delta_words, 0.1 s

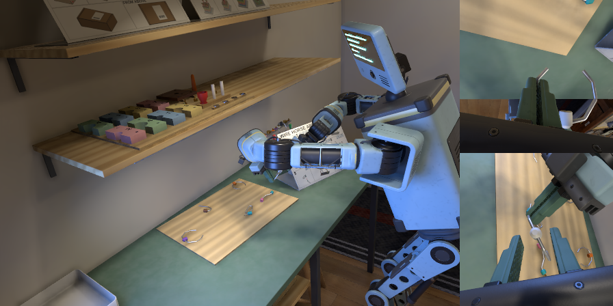R 163 691 1387, -76 63 -18, -62 -60 51, 36. L 97 744 1367, 41 91 5, 54 -28 79, 3. Base. Camera 916, -5 40 92, 99 12 0

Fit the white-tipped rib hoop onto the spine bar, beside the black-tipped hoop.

R left 13 down 12 near 5 tipaway 0 L right 0 close 3 B500500500
